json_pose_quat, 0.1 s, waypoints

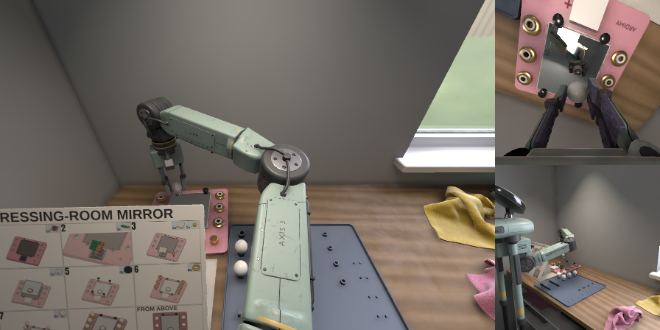R 747 235 123, -1 -1 -100, -39 92 0, 34. Base. Camera 244 0 549, 83 0 -56, 0 -100 0
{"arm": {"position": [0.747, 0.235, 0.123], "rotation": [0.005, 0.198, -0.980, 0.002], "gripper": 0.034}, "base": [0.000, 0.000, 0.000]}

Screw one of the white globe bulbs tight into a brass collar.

{"arm": {"position": [0.782, 0.305, 0.112], "rotation": [-0.002, 0.297, -0.955, 0.002], "gripper": 0.029}, "base": [0.001, -0.001, 0.001]}
